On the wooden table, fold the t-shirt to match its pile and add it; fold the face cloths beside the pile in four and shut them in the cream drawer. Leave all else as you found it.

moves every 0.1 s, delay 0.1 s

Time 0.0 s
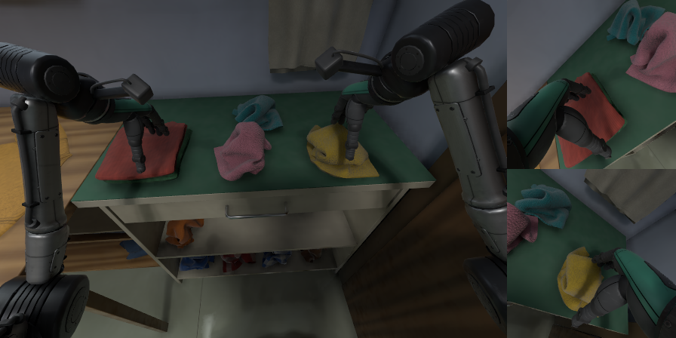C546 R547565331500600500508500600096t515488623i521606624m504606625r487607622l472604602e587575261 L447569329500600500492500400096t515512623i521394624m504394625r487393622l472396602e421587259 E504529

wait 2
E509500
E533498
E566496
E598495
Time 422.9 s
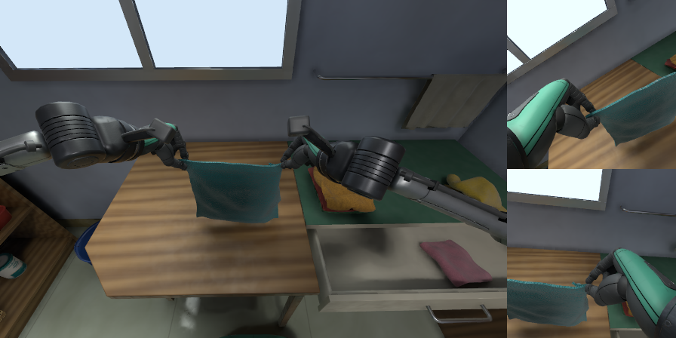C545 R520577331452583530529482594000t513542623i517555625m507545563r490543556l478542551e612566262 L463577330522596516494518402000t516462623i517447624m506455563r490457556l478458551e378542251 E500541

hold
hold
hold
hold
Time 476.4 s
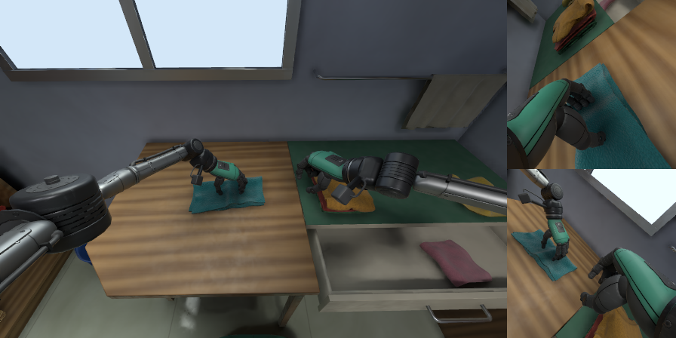C544 R536600336477595522451469581016t515525624i515568625m507544574r490540566l479539560e624546253 L482643363500600501401500485058t515491624i521418626m504419625r488418622l472417609e431565290 E500541

Lt501475497i500511499m500505499
Lt503464492i500517498m500508499
Lt503464489i499520496m500511498r500504500l500503500
L499504500t502478492i499516497m500511499r500507500l500507500
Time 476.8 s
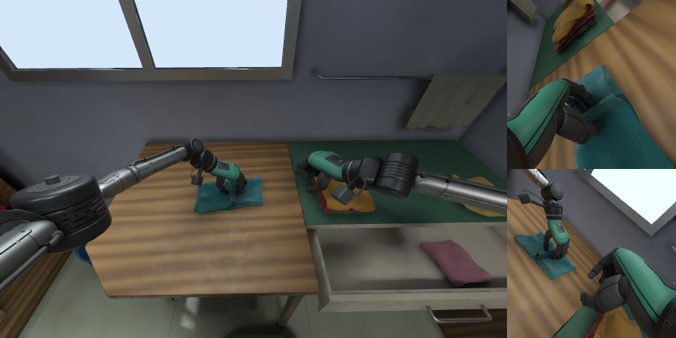C544 R536600336477595522451469581016t515525624i515568625m507544574r490540566l479539560e624546253 L482644363500600501401500485021t516463620i521430624m504425624r488423622l472422609e431565290 E500541

Lt500495500i500509499r500509500l500509500
L499503499t500503503i500505500m500504501r500508500l500508500
L498504499t499506503i500503500m500503501r500507500l500506500
Lt499506503r500506500l500505500
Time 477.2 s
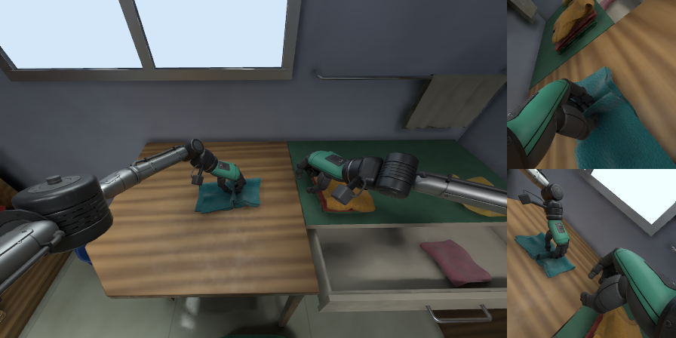C544 R536600336477595522451469581016t515525624i515568625m507544574r490540566l479539560e624546253 L482644363501600501401501485009t517457620i521435624m504432624r488432622l472431609e431565290 E500541

L498505499t499506502i500502500
Lt499507502i500500501m500501500r500501500l501500500
Lt499511503i500497501m500499501r500497500l500496500
Lt499513503i500495501m500498501r500495500l500494500
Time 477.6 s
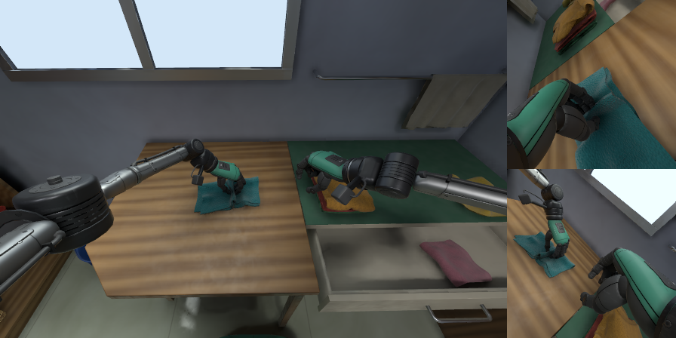C544 R536600336477595522451469581016t515525624i515568625m507544574r490540566l479539560e624546253 L482644363501600501401501485014t516463622i521436625m504433624r488436622l473434609e431565290 E500541

Lt499512502m500498501r500495500l500495500
L498505499t500511502i501495501m500498501r499496499
L498504499t500509502m500498501
Lt500508501i501495501r500499500
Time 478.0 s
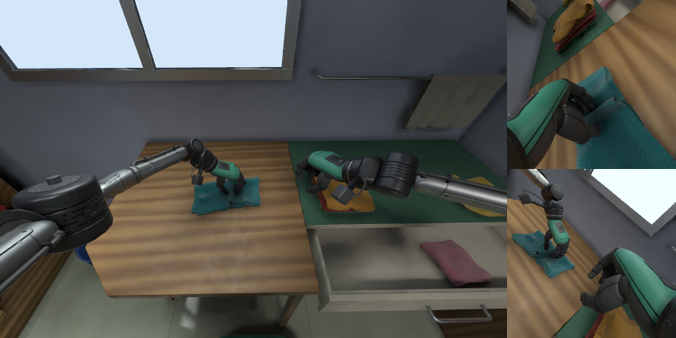C544 R536600336477595522451469581016t515525624i515568625m507544574r490540566l479539560e624546254 L482643363500600501401501485026t515474624i521433625m504432625r487431621l473429609e431565290 E500541

L499505499t500500501i500500501m500502500r500503500l500503500
Lt501491498i500503499r500507500l500506500
L499504499t502482496i499508498m500504499r500507500l500506500
Lt502475492i499511496m500506498r500505500l500505500
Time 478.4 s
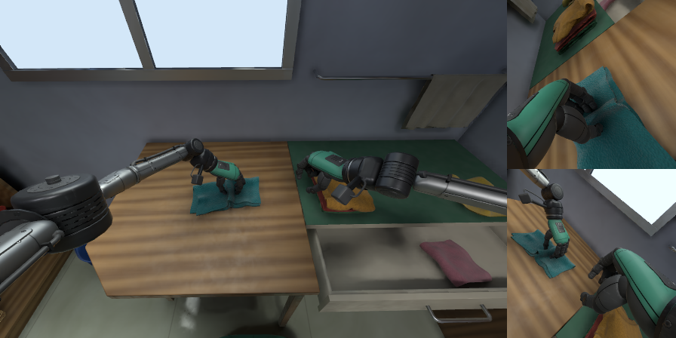C544 R536600336477595522451469581016t515525624i515568625m507544574r490540566l479539560e624546254 L482643363500600501401500485025t515473624i521434625m504433625r487434621l472433609e431565290 E500541

Lt502478492i499511497m500506498
Lt503477490i500514496m500507498r500502500
L499504499l500501500
Lt502481492r500502500l500502500
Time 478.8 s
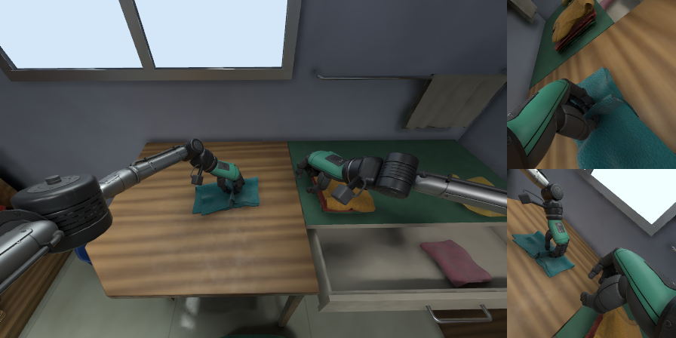C544 R536600336477595522451469581016t515525624i515568625m507544574r490540566l479539560e624546253 L482644363500600501401500485007t516460621i520439624m504437624r487438621l472436609e431565290 E500541

Lt502485494i499511497m500505499r500503500l500503500
Lt501490497i499508498m500504500r500504500
Lt501488495i500510497m500505499l500502500
Lt501485495i500511497m500506499r500503500l500502500
Lt502481492i500513496m500507498r500503500
Lt503474488i499517494m501508497
Lt503473486i499518493m501509497l500501500
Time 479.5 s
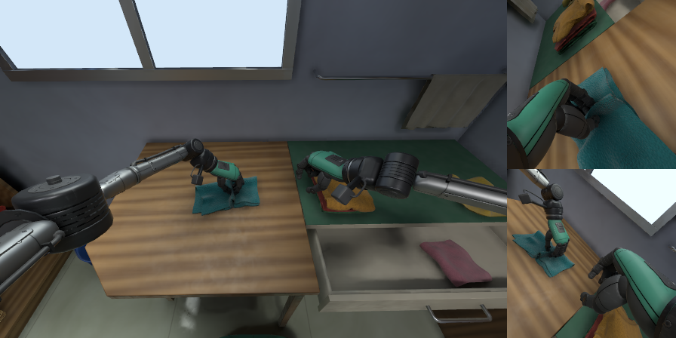C544 R536600336477595522451469581016t515525624i515568625m507544574r490540566l479539560e624546253 L482644363500600501401501485005t516460622i521440625m504439625r487442622l472441609e431565290 E500541

Lt503473486r500502499l500501500
Lt503472485i499519492m500509496r500503499l500502500
Lm500510496
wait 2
L499498499r501502500
L499496499i499520492
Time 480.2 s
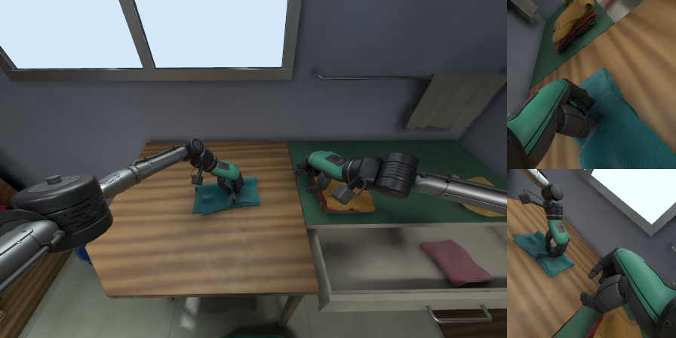C544 R536600336477595522451469581016t515525624i515568625m507544574r490540566l479539560e624546253 L482643363500600501401500485004t516459622i521440625m504440625r487443622l472443609e431565290 E500541

L499492499t503472485
L500487499500500499500r500502499l500501500
L500484499t503471485
L500485499m500510496
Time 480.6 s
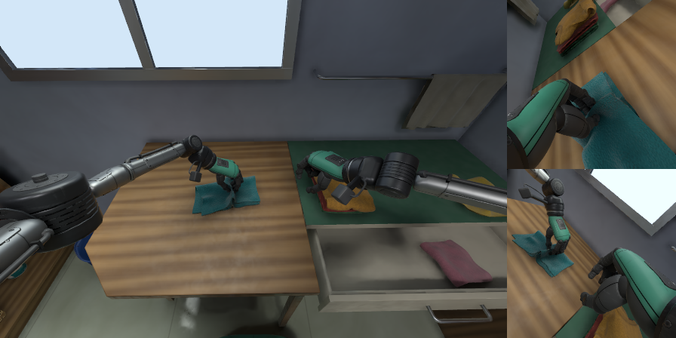C545 R536600336477595522451469581016t515525624i515568625m507544574r490540566l479539560e624546253 L482639363501600500401501485004t517459622i522440625m504440625r487444622l472444609e428564289 E500541

L499488499499500500500r500502500
L500491499i498521492l501501500
L500495500t503471485
Lm501510495
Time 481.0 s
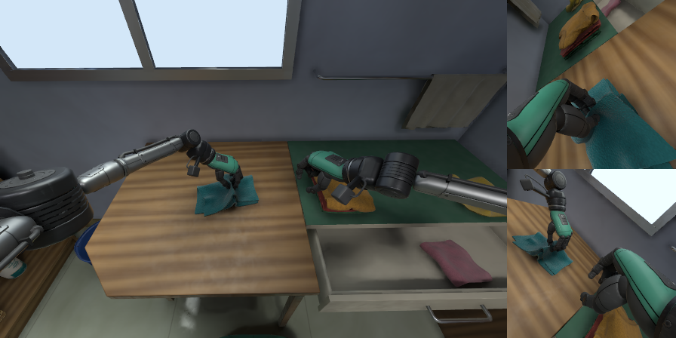C545 R536600336477595522451469581016t515525624i515568625m507544574r490540566l479539560e624546253 L482635362501600500401501485003t517459622i522440626m503441625r487445622l472445609e425562289 E500541

Lt503470484i497521491m501511495r500502499l500501500
hold
Li498522491
hold
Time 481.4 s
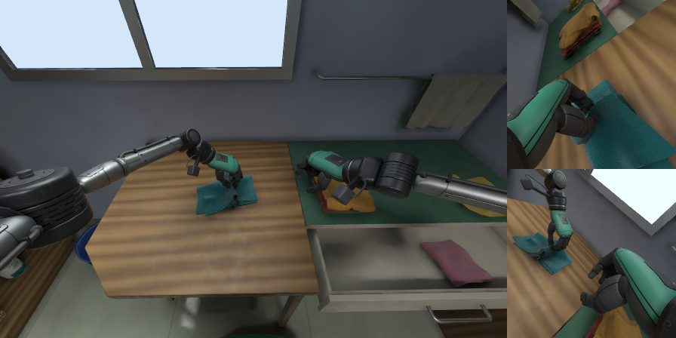C545 R536600336477595522451469581016t515525624i515568625m507544574r490540566l479539560e624546253 L482634362501600500401501485003t515458622i517440626m503441625r487446622l472446609e425562289 E500541

hold
Lt505470484
hold
L500499500
L500495499500500499500
L500490499
L500485498500500499500
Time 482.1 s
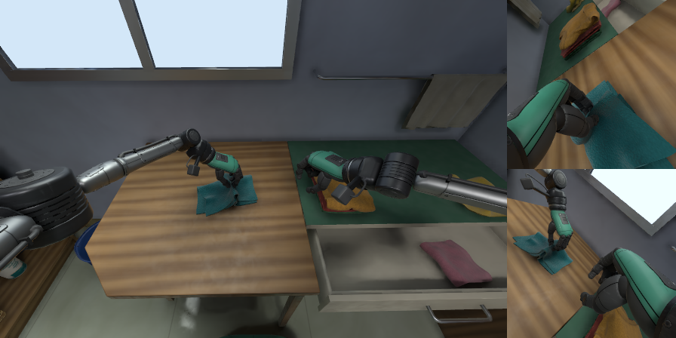C545 R536600336477595522451469581016t515525624i515568625m507544574r490540566l479539560e624546253 L482634362501600500401501485003t515458622i516440626m503441625r487446622l472446609e424561289 E500541

L502481497500501498500
L501480497
L502481497500500498500e489490499
L501481497501500498500
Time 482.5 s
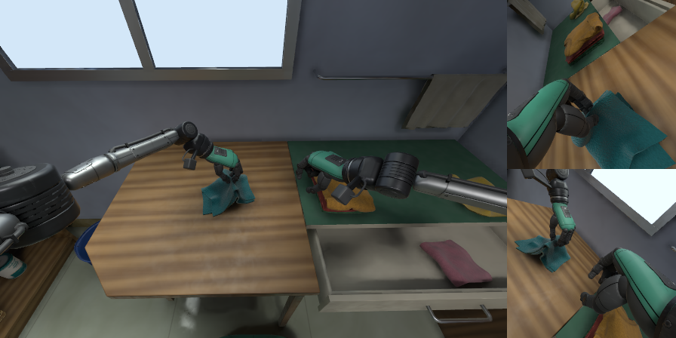C545 R536600336477595522451469581016t515525624i515568625m507544574r490540566l479539560e624546253 L482626361503600500401503486003t515458622i516440626m503441625r487446622l472446609e420559289 E500541

L502480496500500498500
L502480496500501498500
L502481496500501497500
L502481495500501497500
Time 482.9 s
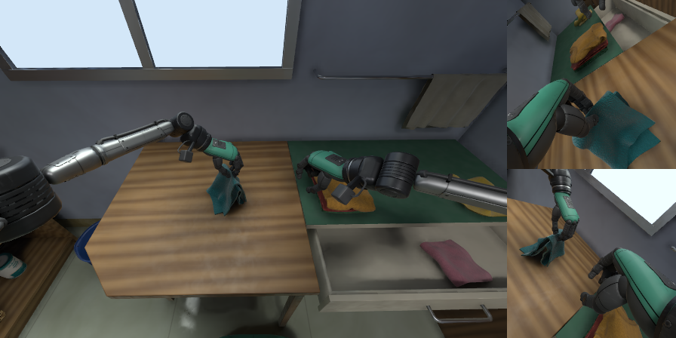C545 R536600336477595522451469581016t515525624i515568625m507544574r490540566l479539560e624546253 L483618360506600501401506486003t515458622i516440626m503441625r487446622l472446609e416555288 E500541

L503481494500501498500r500502500
L502484495500500498500
L502489497500500498500
L501494499
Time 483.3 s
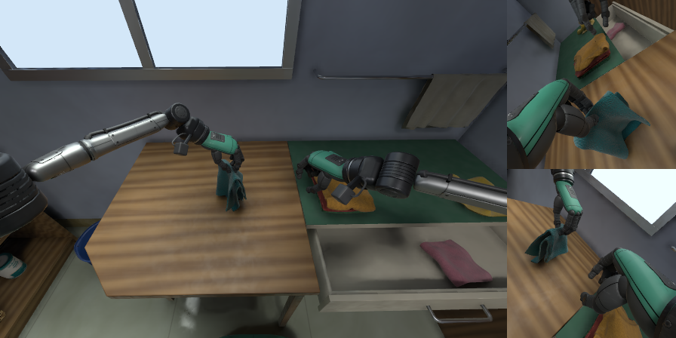C545 R536600336477595522451469581016t515525624i515568625m507544574r490540566l479539560e624546253 L484610358510600501401510487003t515458622i516440626m503441625r487447622l472446609e412553287 E500541

hold
hold
hold
hold
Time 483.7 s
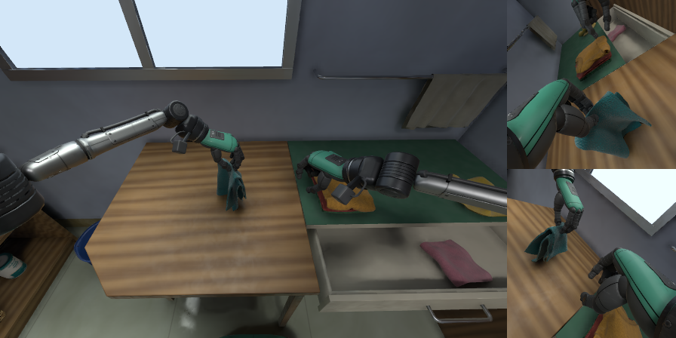C545 R536600336477595522451469581016t515525624i515568625m507544574r490540566l479539560e624546253 L484609357511599501401511488003t515458622i516440626m503441625r487447622l472446609e412553287 E500541

hold
hold
hold
hold
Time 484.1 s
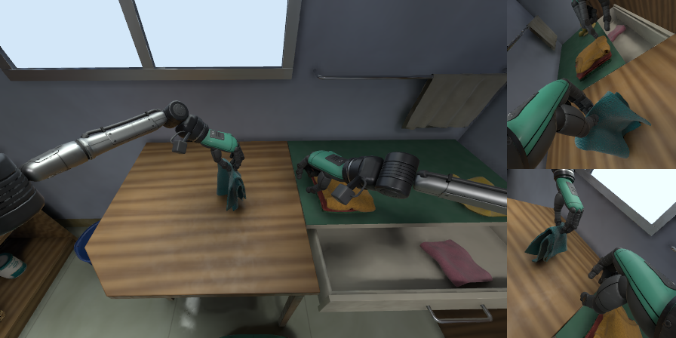C545 R536600336477595522451469581016t515525624i515568625m507544574r490540566l479539560e624546253 L485609357511599501401511488003t515458622i516440626m503441625r487447622l472446609e412553287 E500541

hold
hold
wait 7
L495502497501501499500
L490506495501501498500
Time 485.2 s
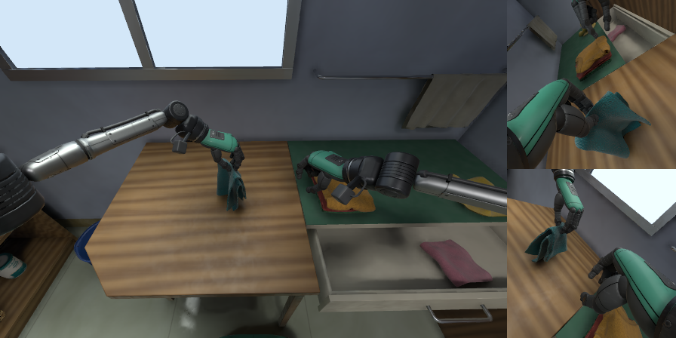C545 R536600336477595522451469581016t515525624i515568625m507544574r490540566l479539560e624546253 L485609357511599501401511488003t515458622i516440626m503441625r487447622l472446609e412553287 E500541

L486508494500502496500
L483509493500502495500
L481510492501502496500
L481509492501501496500e487503489
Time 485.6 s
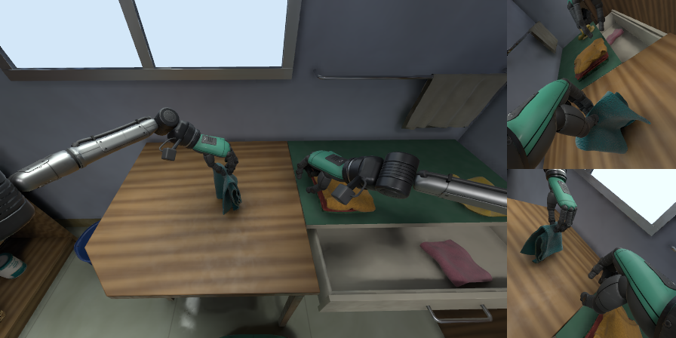C545 R536600336477595522451469581016t515525624i515568625m507544574r490540566l479539560e624546253 L479612355516599502402516490002t515458622i516440626m503441625r487447622l472446609e408556283 E500541

L480508492500501496500
L480506492500501496500
L479507491500501496500
L479505492500500496500
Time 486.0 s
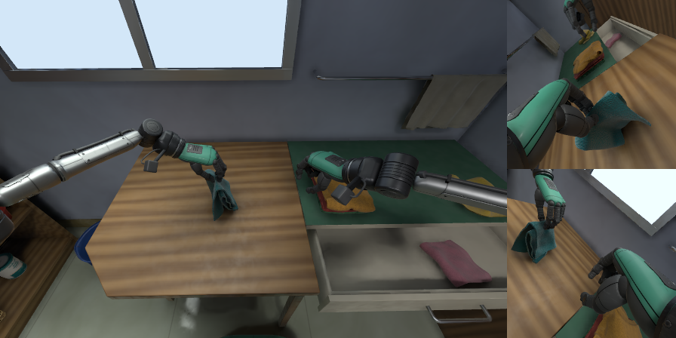C544 R536601336477595522451469581016t515525624i515568625m507544574r490540566l479539560e624546253 L471616352522598502403522492002t515457622i516440626m503441625r487447622l472446609e402558278 E500541

L480506492500500496500
L481507493500501496500
L481508493500501496500
L481508493500500496500
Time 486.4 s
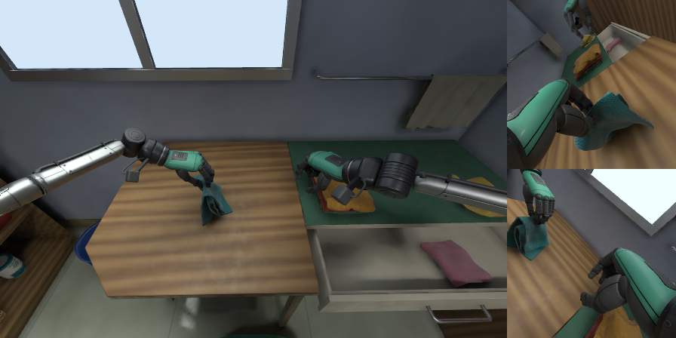C544 R536601336477595522451469581016t515525624i515568625m507544574r490540566l479539560e624546253 L463618349527596503404527493002t515457622i516439626m503441625r487447622l472446609e398560273 E500541

L481510493500500495500l500501500
L482511493500500495500
L482512493500500495500
L482513493500500495500e497504494
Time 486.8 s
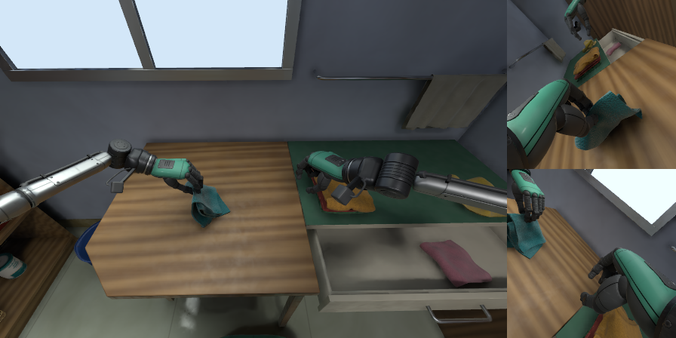C544 R536601336477595522451469581016t515525624i515568625m507544574r490540566l479539560e624546253 L455623345534594503406534493002t515457622i516439626m503441625r487447622l472446609e395563269 E500541

L483514493500500495500
L483513493501500495500i504524490
L483513493501500495500
L482513493500500495500
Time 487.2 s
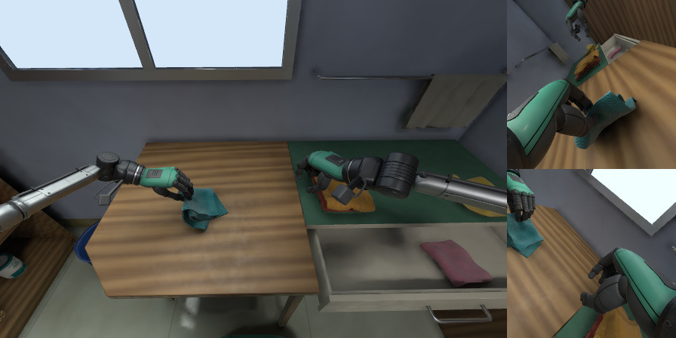C545 R536600336477595522451469581016t515525624i515568625m507544574r490540566l479539560e624546253 L447628342541591503409542494002t515457622i516439626m503441626r487447622l472447609e395565266 E500541

L483513493500499495500
L483513493500499496500
L483513493500499496500
L484512493500499495500
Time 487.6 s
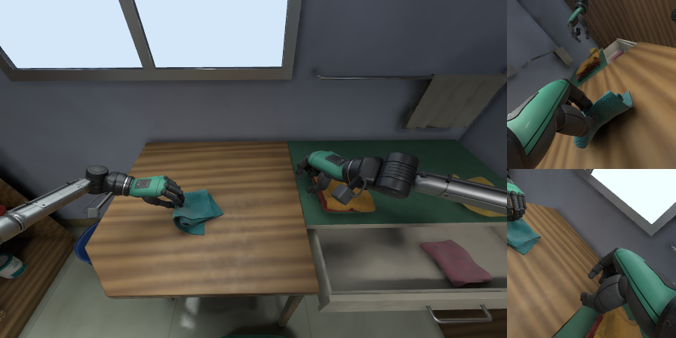C545 R536600336477595522451469581016t515525624i515568625m507544574r490540566l479539560e624546253 L440634340548588504412548493002t515457622i516439626m503441626r487447622l472447609e395569265 E500541

L487510495500500496500
L491508496500500498500
L496504498
hold
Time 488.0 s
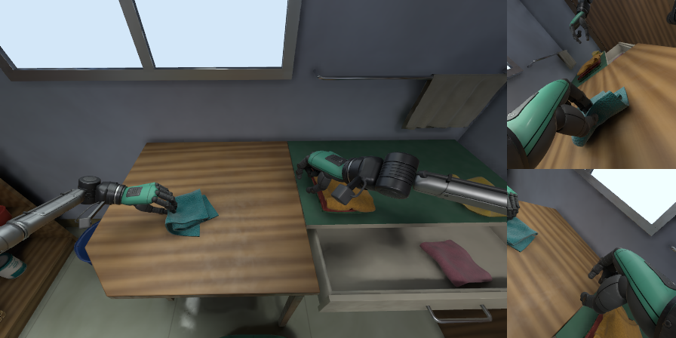C545 R536600336477595522451469581016t515525624i515568625m507544574r490540566l479539560e624546253 L434638337553585505415553493002t515457622i516439626m503441626r487447622l472447609e398572265 E500541

L500499500
hold
hold
hold
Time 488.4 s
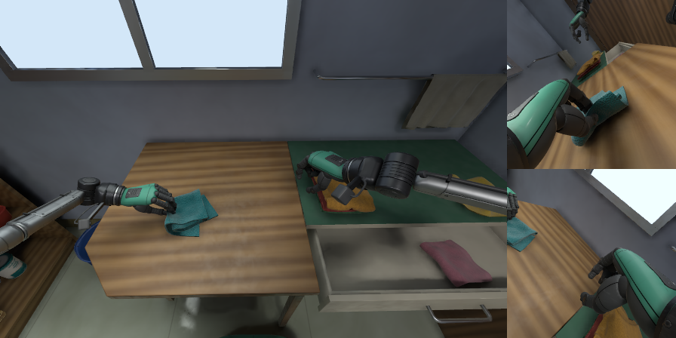C545 R536600336477595522451469581016t515525624i515568625m507544574r490540566l479539560e624546253 L434639337552585505415553492002t515457622i516439626m503441626r487447622l472447609e398572265 E500541

R500499499500501502500 L503492501500499501500
R499499497500502504500 L506484502500498503500
R499499496499503505500 L509476503499498505500
R499498495499504506500 L512471504499498506500
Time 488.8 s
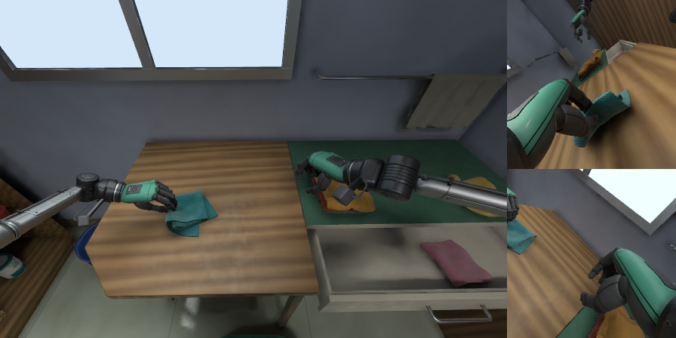C545 R536600335474594522454467582016t515525624i515568625m507544574r490540566l479539560e624546252 L436634338549587505414550491002t515457622i516439626m503441626r487447622l472447609e395570263 E500541

R498498496500505507500 L514470505500497506500
R497499496500505508500 L514471505499497506500
R496498497499504508500 L514471505499497506500
R496498498498504508500 L515471506499497506500
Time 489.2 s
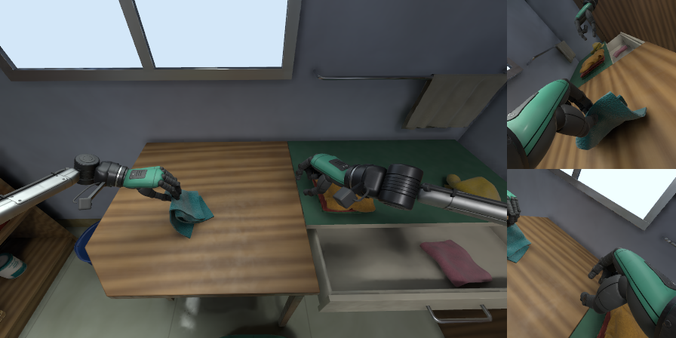C544 R535599334465591524463463586016t515525624i515568625m507544574r490540566l479539560e625547250 L441622340540591506410541487002t515457622i516439626m503441626r487447622l472447609e389563260 E500541

R496498498498505508500 L516471507499496505500
R495499498498505509500 L517471507499496504500
R494498498498505510500 L518471508499496503500
R493498498497505510500 L518470509499495503500
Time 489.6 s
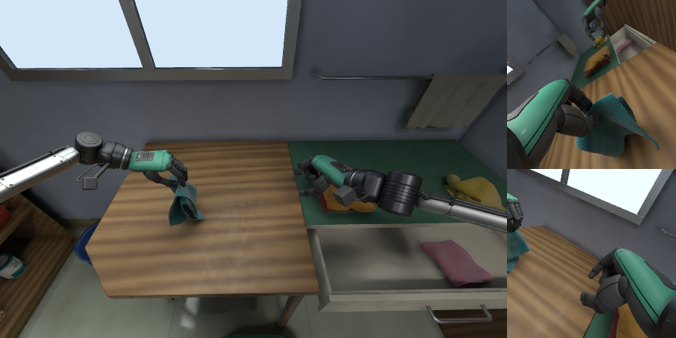C545 R532599333456586524474462589016t515525624i515568625m507544574r490540566l479539560e625549248 L448610343533594506408534481002t515457622i516440626m503441626r487447622l472447609e387558260 E500541

R492498498497504510500 L518470509500495504500
R492498499497504509500 L518471509500496504500
R492498499497505509500 L518473509499496504500
R492499499497505510500 L518475510499496504500e505488513
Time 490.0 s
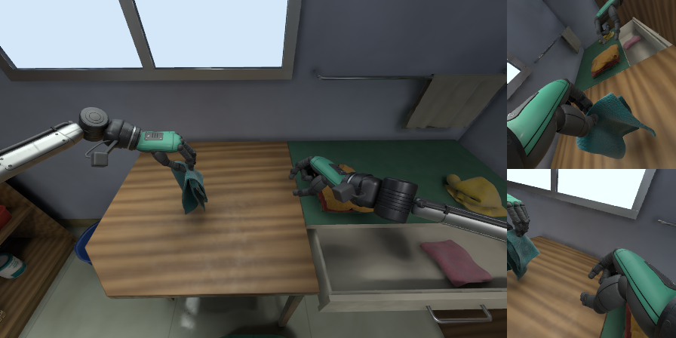C544 R528597333445580523486463592016t515525624i515568625m507544574r490540566l479539560e625552248 L456597347527596507407528475002t514457622i516440626m503441626r487447622l472447609e387554263 E500541

R491499499498505510500 L518478509499496504500
R492499499498505509500 L517480509499495504500
R492499499497507510500 L516483508499496503500
R492499499497509510500 L515484508500496502500
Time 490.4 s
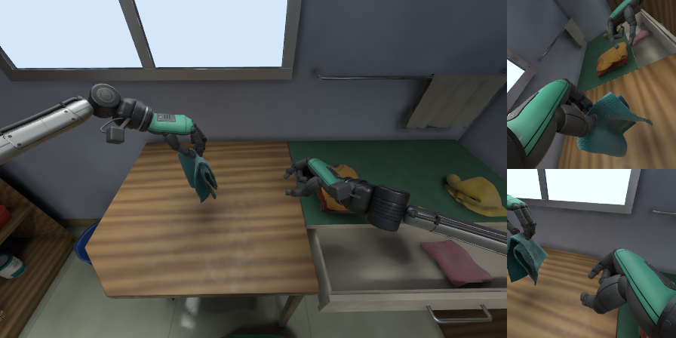C545 R525597332436573525498466594016t515525624i515568625m507544574r490540566l479539560e623556247 L463588351521598507408522468002t514457622i516440626m503441626r487447622l472447609e390549269 E500541

R492500499497511510500e494516499 L514485508500496501500
R491500499497511511500 L514486508500497501500
R491500498497511511500 L514487508500497501500
R492499498497512510500 L513487507500497501500
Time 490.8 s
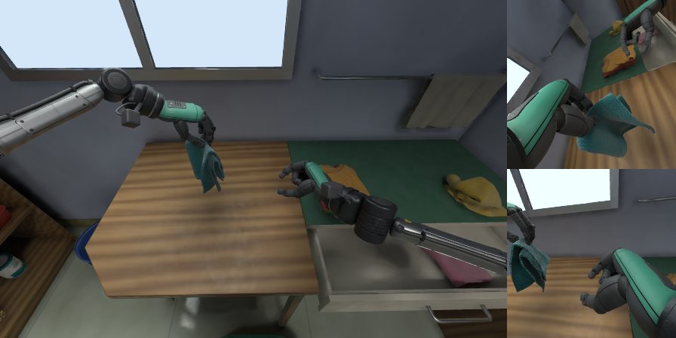C545 R521596332429563533518471594016t515525624i515568625m507544574r490540566l479539560e621563247 L469582355518598507409520464002t514458622i516440626m503441626r487447622l472447609e393547273 E500541

R492499499498512510500 L513487507499497501500
R492500499498511510500 L513488507499497502500
R491500499497511510500 L513490507500496502500
R491500498497511510500 L512490507500496501500
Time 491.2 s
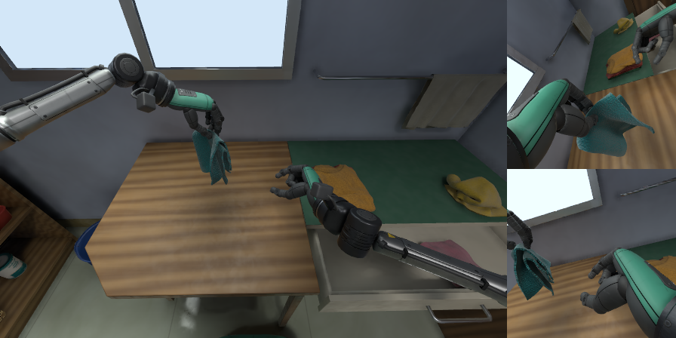C545 R517596332427553543538479590016t515525624i515568625m507544574r490540566l479539560e616573246 L475577358516599507410517459002t514458622i516440626m503441626r487447622l472447609e397545278 E500541

R491500498497512511500 L512491507500497501500
R491500498497512511500e482521499 L512492507500497501500
R491500499497511510500 L511494507500497501500
R491501499497511510500 L510495506500497501500
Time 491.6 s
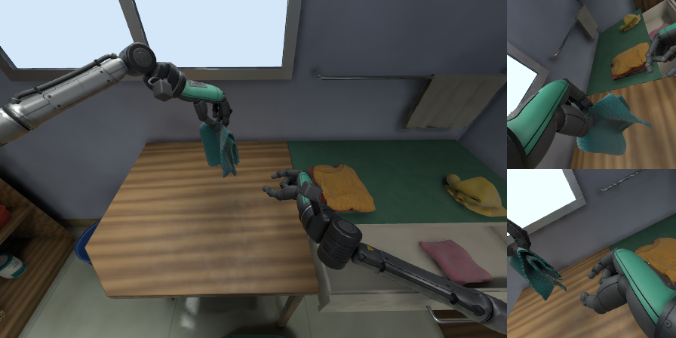C544 R513596332427544553555491583016t515525624i515568625m507544574r490540566l479539560e609582245 L480574361514599507412516455002t514458622i516440626m503441626r487447622l472447609e401543282 E500541

R492501499498509508500 L509497505500497501500t506470484
R494500499499506505500 L506499503e504494504
R497500499499503503500 L503499502500499500500m501512495e502495502
hold
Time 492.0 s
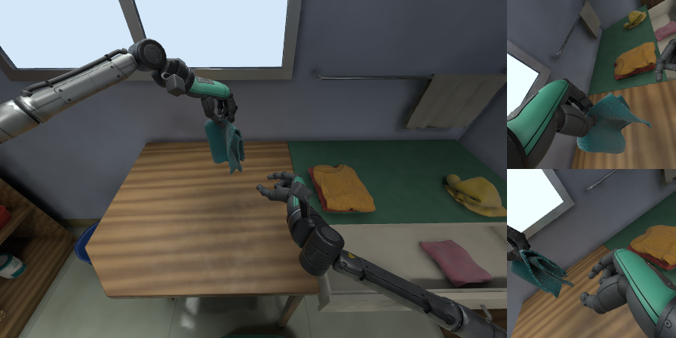C545 R510596332430538560565500576016t515525624i515568625m507544574r490540566l479539560e602589244 L483573363513599508413515452002t514458622i516440626m503441626r487447622l472447609e404541284 E500541

hold
hold
hold
hold
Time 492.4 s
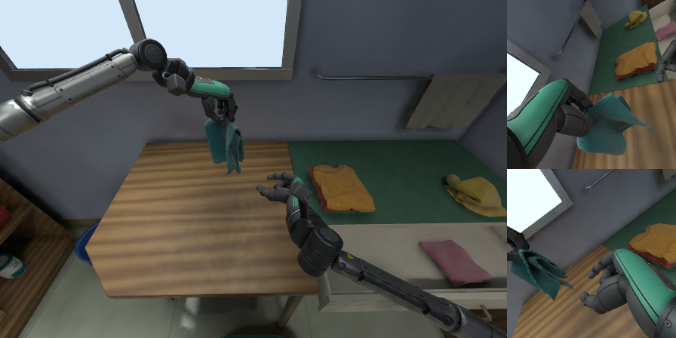C544 R510596332430538560565500576016t515525624i515568625m507544574r490540566l479539560e601590244 L483573363513599508414515452002t514458623i516440626m503441626r487447622l472447609e404541284 E500541

hold
hold
hold
hold
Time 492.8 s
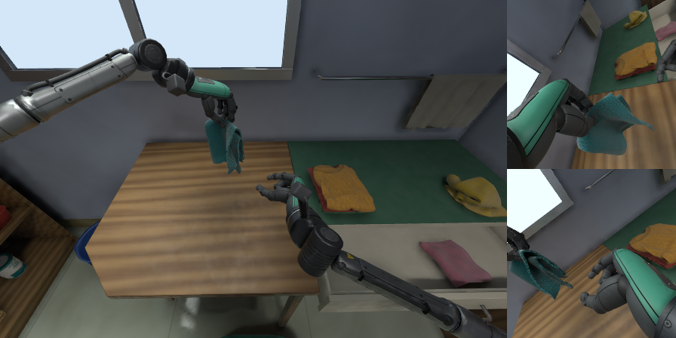C544 R510596332430538560565500576016t515525624i515568625m507544574r490540566l479539560e601590244 L483573363513599508414515452002t514458623i516440626m503441626r487447622l472447609e404541284 E500541

hold
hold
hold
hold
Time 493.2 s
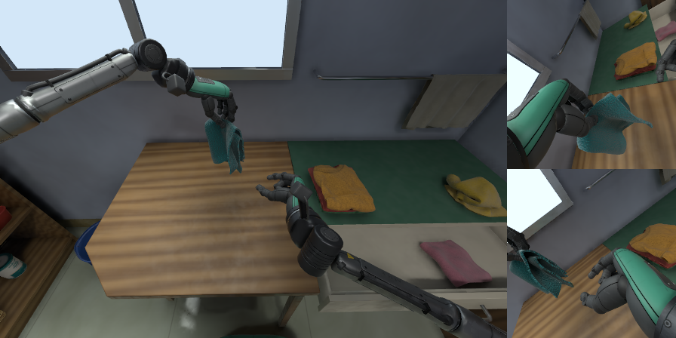C544 R510596332430538560565500576016t515525624i515568625m507544574r490540566l479539560e601590244 L483573363513599508414515452002t514458623i516440626m503441626r487447622l472447609e404541284 E500541

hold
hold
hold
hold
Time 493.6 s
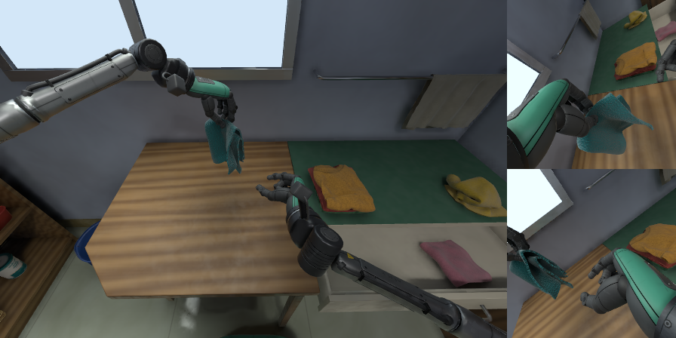C544 R510596332430538560565500576016t515525624i515568625m507544574r490540566l479539560e601590244 L483573363513599508414515452002t514458623i516440626m503441626r487447622l472447609e404541284 E500541

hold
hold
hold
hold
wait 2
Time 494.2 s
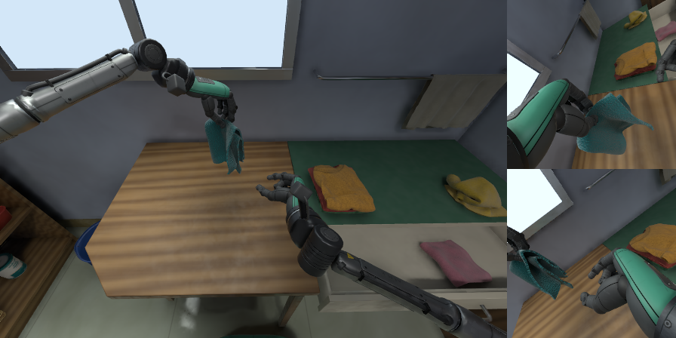C544 R510596332430538560565500576016t515525624i515568625m507544574r490540566l479539560e601590244 L483573363513599508414515452002t514458623i516440626m503441626r487447622l472447609e404541284 E500541

R498504504501501501500
R495509509503502503500
R492513513504503504500
R490516515505504505500
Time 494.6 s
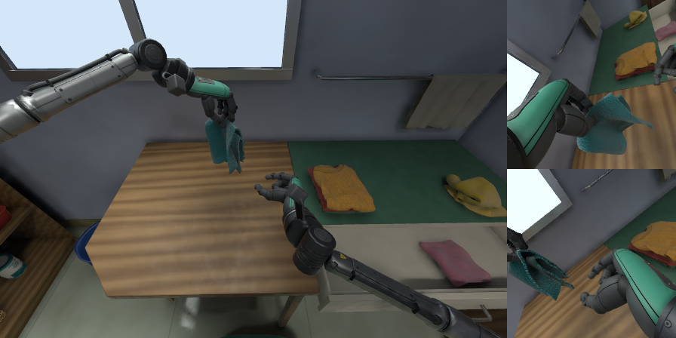C544 R509598335430534563567500575016t515525624i515568625m507544574r490540566l479539560e599591244 L483573363513599508414515452002t514458623i516440626m503441626r487447622l472447609e404541284 E500541

R489516516505505505500e478513503
R488514516505505505500
R487511517506504505500e473514500
R487511516506504505500i500499500e468516494
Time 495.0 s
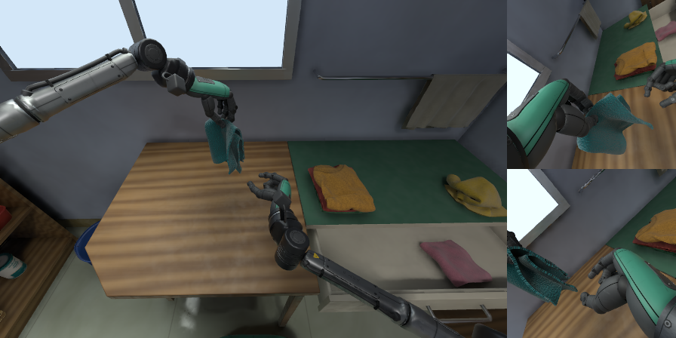C545 R504604342432524569571499570016t515525624i515568625m507544574r490540566l479539560e590597245 L483573363513599508414515452002t514458623i516440626m503441626r487447622l472447609e404541284 E500541

R487509516505504505500i499500500e466515493
R487507517505504505500e465512495
R487505517e468509498
R486503517501501502500
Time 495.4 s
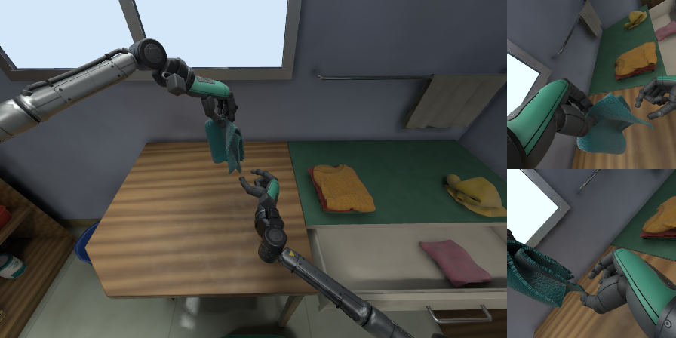C544 R498608350434513574575499566016t515525624i515568625m507544574r490540566l479539560e575603243 L483573363513599508414515452002t514458623i516440626m503441626r487447622l472447609e404541284 E500541

R485502517
R485501518
R487501514
R491500510
